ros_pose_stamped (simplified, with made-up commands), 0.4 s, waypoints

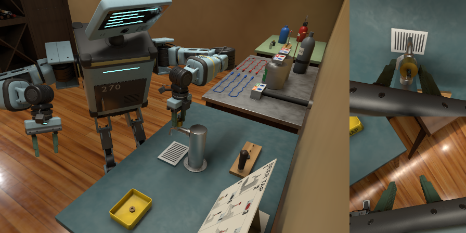R 422 -356 952, 40 -11 -91, 20 -96 21, 50. L 441 169 965, 0 0 -100, -44 90 0, 48. Base. Camera 1204 -208 1533, -76 36 -54, 41 91 2
right_pose: {position: {x: 0.4222, y: -0.3565, z: 0.9524}, orientation: {x: 0.970, y: 0.120, z: 0.195, w: 0.082}}
right_gripper: {position: 0.0505}
left_pose: {position: {x: 0.4412, y: 0.1693, z: 0.9647}, orientation: {x: 0.225, y: -0.974, z: 0.002, w: 0.002}}
left_gripper: {position: 0.0480}
base: {forward: 0.0000, left: 0.0000, turn_left: 0.000}

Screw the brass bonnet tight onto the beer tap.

right_pose: {position: {x: 0.4222, y: -0.3567, z: 0.9523}, orientation: {x: 0.970, y: 0.120, z: 0.195, w: 0.082}}
left_pose: {position: {x: 0.4417, y: 0.1693, z: 0.9650}, orientation: {x: 0.612, y: -0.791, z: -0.001, w: 0.002}}
base: {forward: 0.0000, left: 0.0001, turn_left: 0.000}
